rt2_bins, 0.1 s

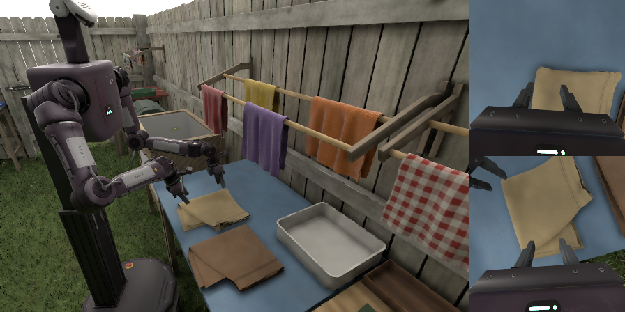R 386 -7 127, 34 23 -91, 19 -97 -18, 47. L 544 172 84, 25 -4 -97, 44 -89 14, 53. Base. Camera 583 -969 811, 3 90 -44, 100 -4 -1

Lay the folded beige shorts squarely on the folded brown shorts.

0 124 138 124 119 126 136 138 128 128 128 128 128 128 133 128 128 128
